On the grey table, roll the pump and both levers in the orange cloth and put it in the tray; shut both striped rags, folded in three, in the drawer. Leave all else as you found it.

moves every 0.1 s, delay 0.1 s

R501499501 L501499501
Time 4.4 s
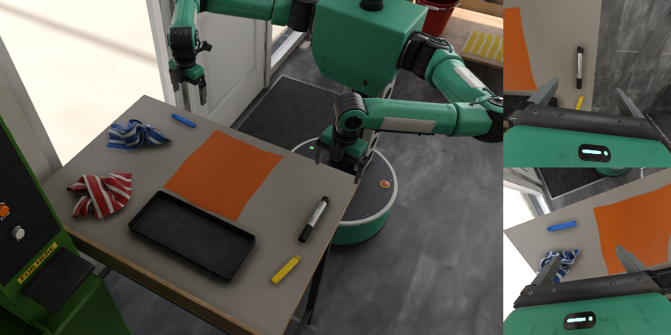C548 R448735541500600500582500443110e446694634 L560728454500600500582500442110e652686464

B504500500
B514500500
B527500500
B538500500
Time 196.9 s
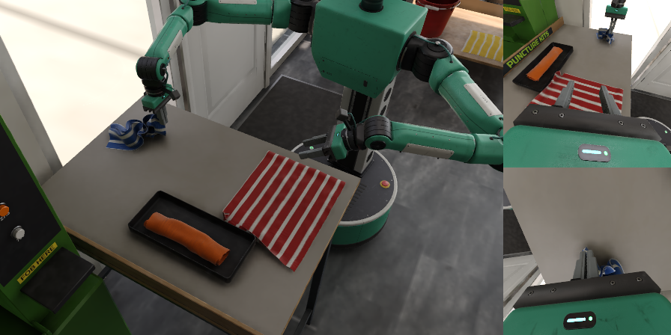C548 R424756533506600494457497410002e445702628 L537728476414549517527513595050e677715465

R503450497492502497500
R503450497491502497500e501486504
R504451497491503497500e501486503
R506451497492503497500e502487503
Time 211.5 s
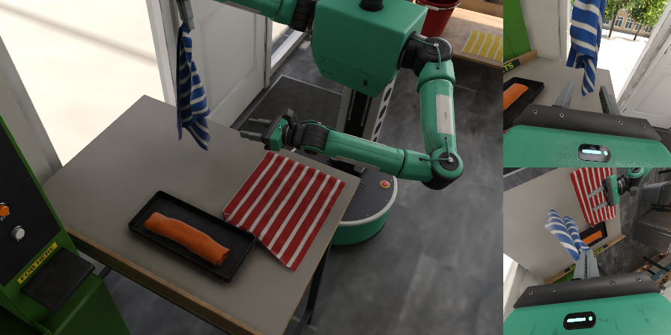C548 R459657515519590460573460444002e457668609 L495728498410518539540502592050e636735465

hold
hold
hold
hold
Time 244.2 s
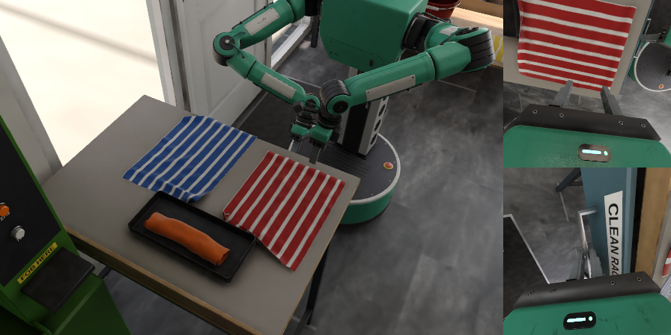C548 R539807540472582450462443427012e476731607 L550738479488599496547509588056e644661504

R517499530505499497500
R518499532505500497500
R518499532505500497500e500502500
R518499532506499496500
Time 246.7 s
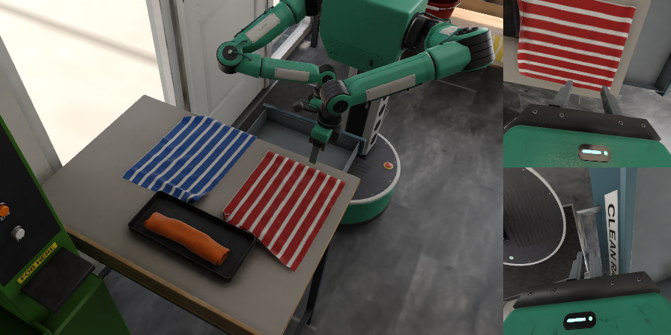C548 R563807586487597479455475414012e479741607 L550738479488599496547509588056e644662504

R507502512
R505502508
hold
hold
R508502512504500497500
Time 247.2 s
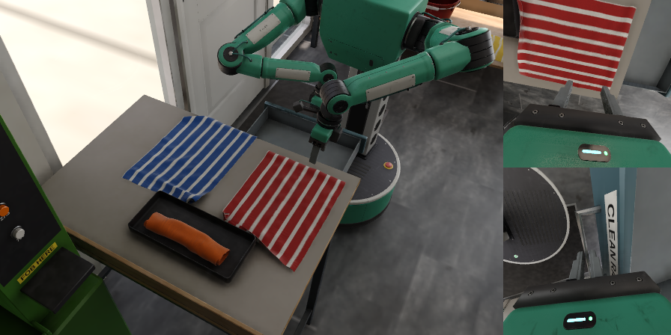C548 R564807587488597480455476414012e479742607 L549738479488599496547509588056e644662504

R511502518505500496500
R509502516
hold
R504502506503500498500
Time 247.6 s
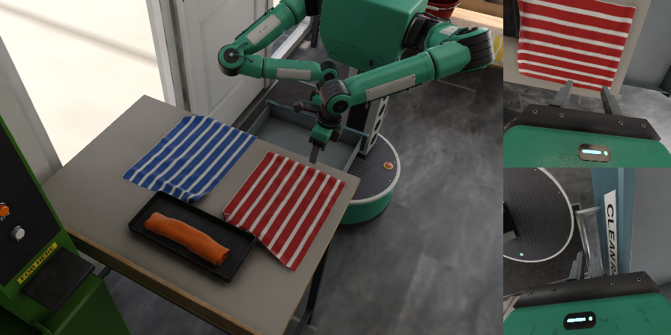C548 R566807591490598482454480413012e480743607 L550738479488599496547509588056e644662504

hold
hold
R508502512503500497500
R511502518505500497500
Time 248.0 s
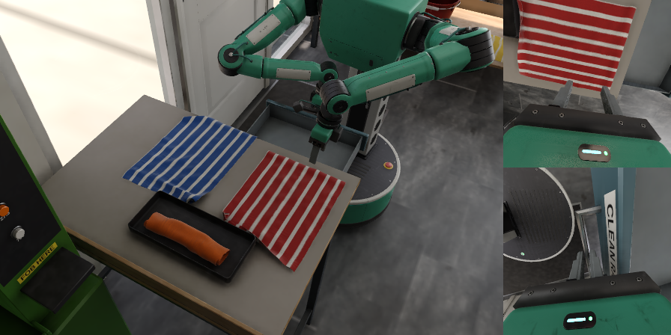C548 R566807591490598484454481413012e480744607 L549738479488599496547509588056e644662504

R510502516
hold
hold
hold
R507502512504500497500
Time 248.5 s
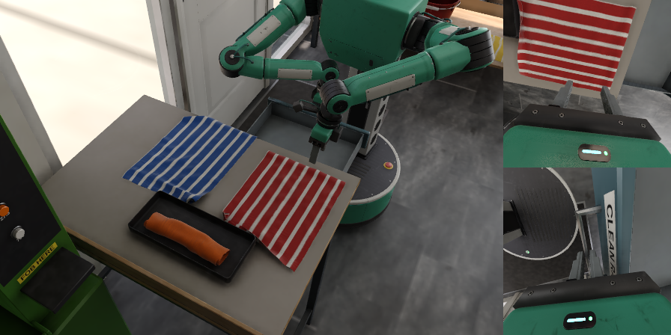C548 R568807594491599486454483413012e481745607 L549738479488599496547509588056e644662504

R510502518505500496500
R509502516
hold
R504502506
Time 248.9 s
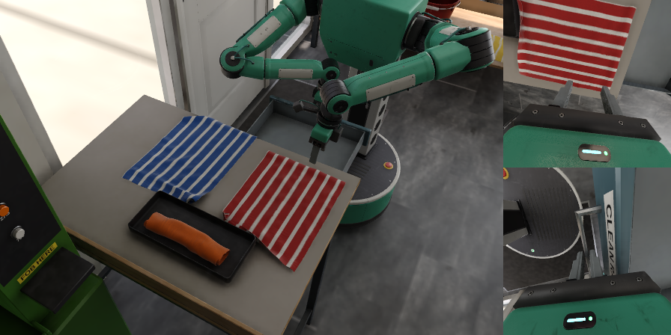C548 R570807597493599489454487412012e481747607 L550738479488599496547509588056e644662504

hold
R505502507
R508502512504500497500
R510502517505500496500
R509502515
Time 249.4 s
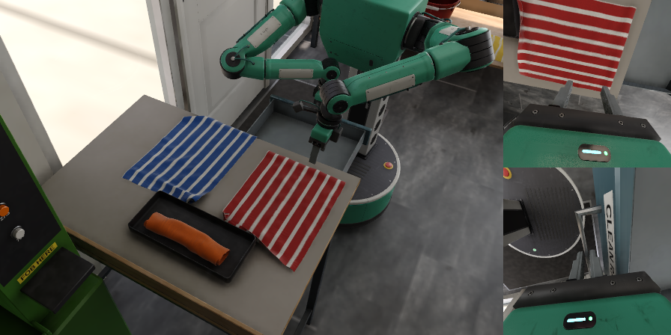C548 R571807600494599491454489412012e482748608 L549738479488599496547509588056e644662504

R506502509503500498500
R504502506
hold
R504502505502500498514
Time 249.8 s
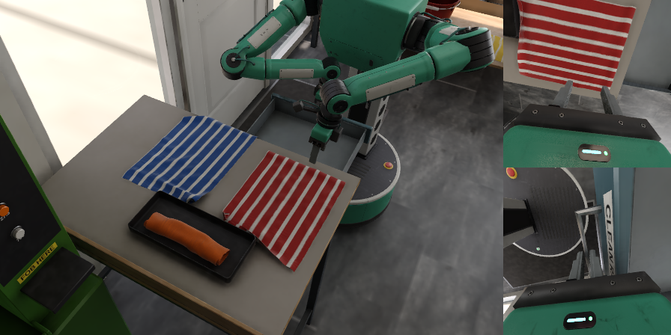C548 R572807601495600492454491412012e482748608 L549738479488599496547509588056e644662504

R503502503
R500501499
R498500498
R499500499500500500500
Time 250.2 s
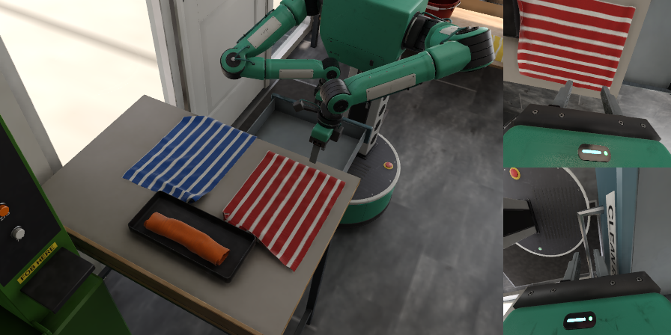C548 R572807601497600494453493412026e481748609 L550738479488599496547509588056e644662504

hold
hold
R502492501501500499500e499492497 L502500500
R504485500503500499500 L503501500e501508495
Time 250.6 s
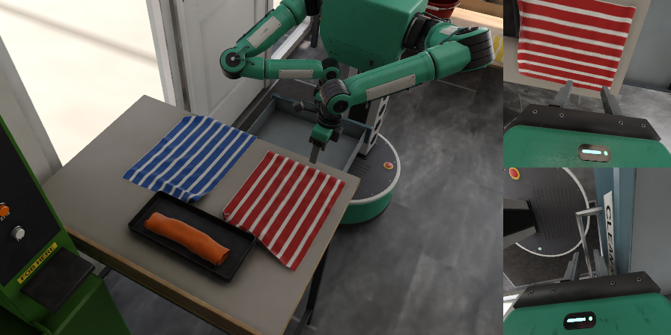C548 R572807601497600494453493412026e481748609 L550738479488599496547509588056e644662504

R506479499504500498500 L503502499500500499500e502513493
R507476498505500497500 L504503498e501512494
R507474497506500497500 L504503498
R507474495507500496503 L505502498500500499500
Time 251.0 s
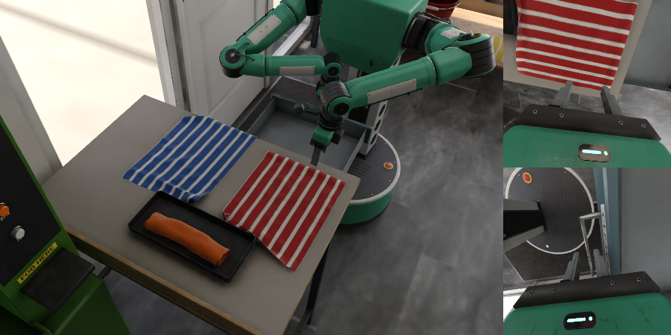C548 R574798600500600500453500412026e482744605 L551740478489599496547508588056e645665502

R507473494508500495500 L506502498
R505473492508500496500 L505503498501500499500
R498472488 L505504498
R490472483501501499505 L506504497500501499500
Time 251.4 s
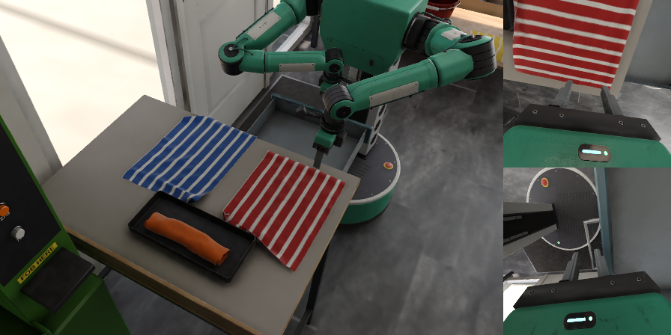C548 R577786597506599511454513412029e481738602 L553741477491600497547507588056e646666502

R481473476499502500500 L506504497500501498500
R475474468498501501504 L505504498
R473478465497501502500 L505505498500500499500
R473483466497501502504 L505505497500500499500
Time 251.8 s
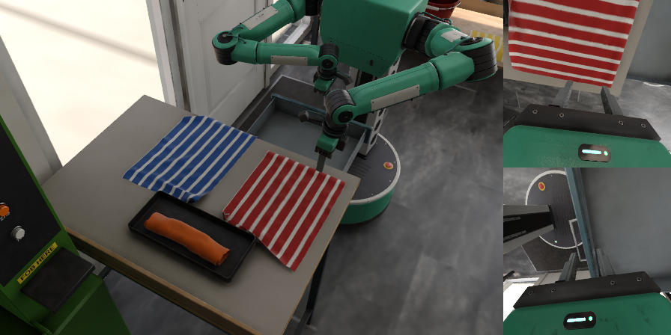C548 R567774583505599509452511413038e475726606 L555744475493600498548505587056e647668501

R472485466497500502500 L505505497
R471486466497500502505 L505505498500500499500
R471488466497500502500 L505505498
R471489466497500502504 L504505498500500499500
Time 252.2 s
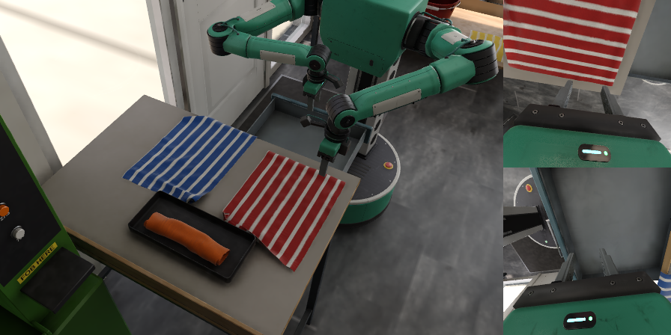C548 R554768568503600506452506413047e471720610 L557746473494600498548505588056e648669500

R471489466497500502500 L503506498
R471491466497500502503 L503506498500500499500
R472493466497500502500 L503507498501500499500
R472494466497500502500 L503508498501500499500
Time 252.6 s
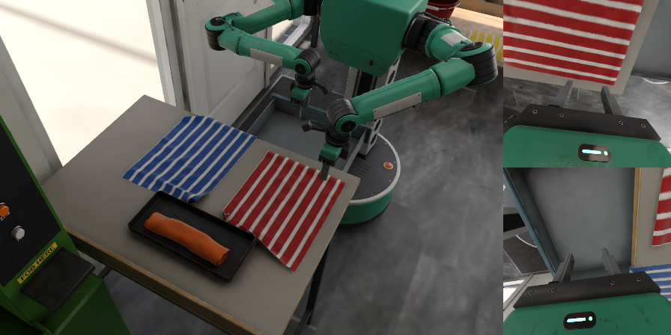C548 R543764555501600502452502413054e470717611 L559749472495600498548504588056e648670500

R473496466 L503510498500500499500
R474498467 L502510497
R474499466 L502511497500500499500e497514495
R474499466 L502511497e498517494
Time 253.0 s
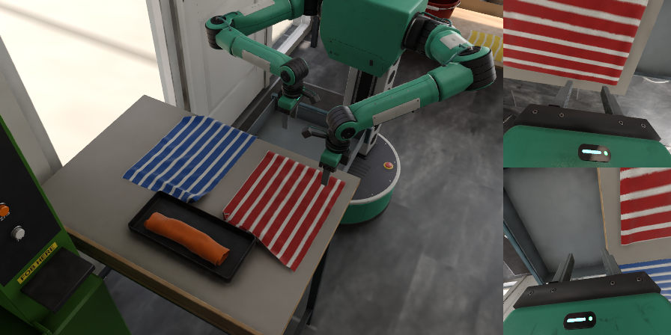C548 R532763540500600501451501413054e470716610 L559753471496600499548503587056e647672499

R474499466 L502512497500500499500e497515495
R474499466 L502512497e495511497
R474500466 L502512497500500499500
R475500467 L501512498
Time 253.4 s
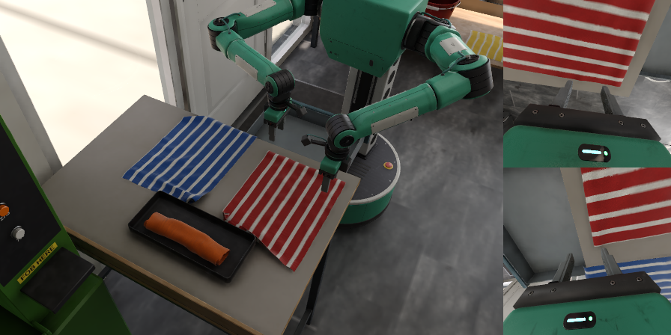C548 R521763524500600501452501413054e473715606 L560759469498600499548502587056e647678497

R477500469 L501512498
R479501471 L501511497
R482501473 L501510497500500499500
R484502474 L501509498
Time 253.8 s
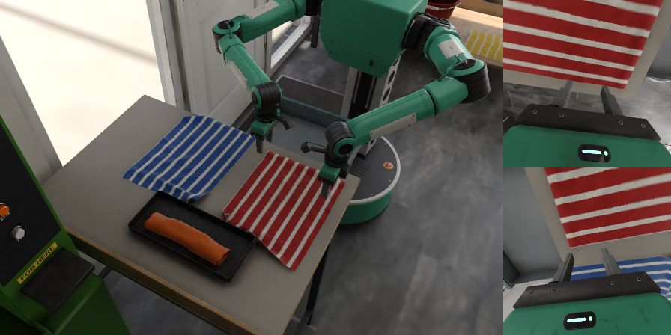C548 R510764509500600501452501413054e479714598 L560765467499600500548501588056e645681496

R485505476 L501508499
R487509479 L501507499
R489510483 L501506499
R491510487 L500504500500500499500
